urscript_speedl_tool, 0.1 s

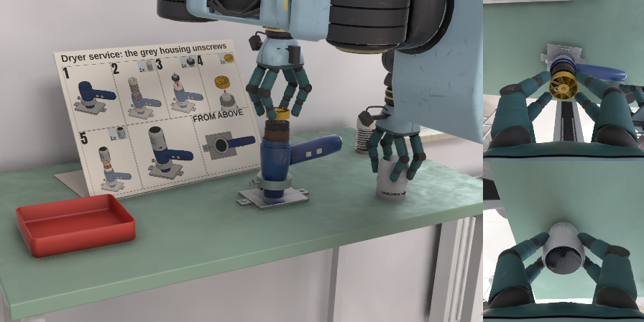R 312 422 1234, 0 100 0, -45 0 89, 38, tips 20 -27 129, 19 27 130, -19 29 131, -19 -29 130. L 77 296 1203, 0 100 0, 83 0 56, 35, tips 19 25 131, 19 -26 131, -19 -26 131, -19 27 131. Base. Camera 477, 1 32 95, 100 -3 0

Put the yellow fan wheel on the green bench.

speedl(in_tool([0.000, 0.000, 0.000, 0.00, 0.00, 0.00]), a=5) # right
rq_move(200) # right
set_thumb([0.008, -0.058, 0.016]) # right
set_index([0.000, 0.095, 0.040]) # right
set_middle([0.000, 0.101, 0.040]) # right
set_ring([0.000, -0.102, 0.040]) # right
speedl(in_tool([0.000, 0.000, 0.000, 0.00, 0.00, 0.00]), a=5) # left
rq_move(230) # left
set_thumb([0.000, 0.000, 0.000]) # left
set_index([0.000, 0.009, -0.005]) # left
set_middle([0.000, 0.009, -0.005]) # left
set_ring([0.000, -0.009, -0.005]) # left
set_base([0.000, 0.000, 0.00])
